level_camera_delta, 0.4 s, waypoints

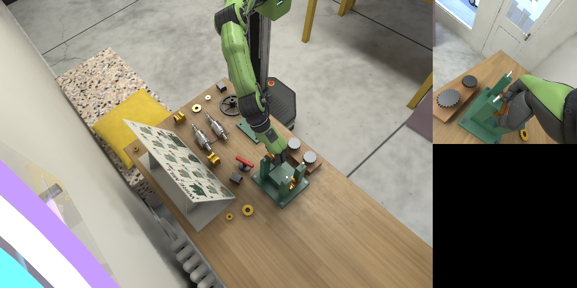R 100 915 475, -2 100 0, 66 1 -75, 26, tips 15 26 124, 21 67 125, 4 67 125, -13 66 121. Base. Camera 1071, -10 86 50, 99 11 0

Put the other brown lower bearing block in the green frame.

R500548499500500500486t501521494i499490497m500495498r501496498 B500500500
